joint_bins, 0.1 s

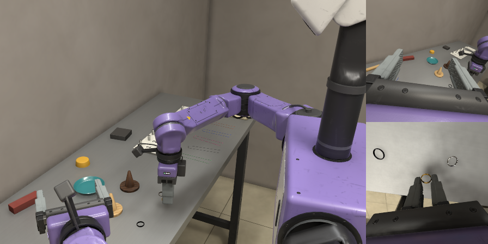R joints 81 57 96 123 49 112 19, 415 -180 36, 0 0 -100, 18 -98 0, 20. L joints 146 79 32 129 32 -10 68, 511 147 252, 60 -80 -7, -80 -60 0, 94. Torso joints 666. Camera 173 667 683, 21 -88 -43, -97 -25 3

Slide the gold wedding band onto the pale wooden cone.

134 117 127 113 130 131 121 39 128 128 128 128 128 128 128 255 128
